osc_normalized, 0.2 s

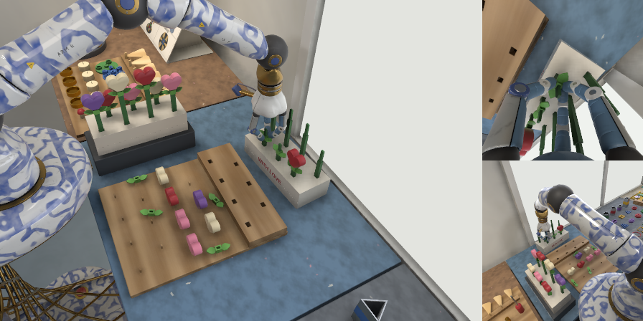R 672 -76 97, 8 2 -100, 100 1 8, 7, tips 0 -20 147, 6 4 146, -6 4 146. Base. Camera 162 -695 792, 40 58 -71, 84 -54 4

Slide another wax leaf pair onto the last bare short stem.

[0.000, 0.000, 0.000, 0.000, 0.000, 0.000, 1.00, 0.000, -0.016, 0.009, 0.017, 0.011, 0.009, -0.010, 0.010, 0.017, 0.000, 0.000, 0.000]
